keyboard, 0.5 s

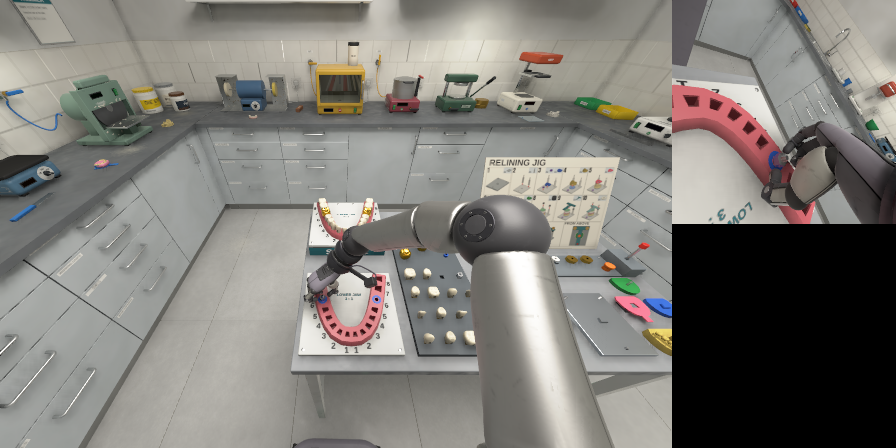R -37 552 313, 0 100 1, -93 0 -37, 15, tips 14 20 90, 14 59 92, 5 36 62, -9 34 55. Base. Camera 568, 0 67 74, 100 0 0

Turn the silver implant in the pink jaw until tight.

> s3 q56
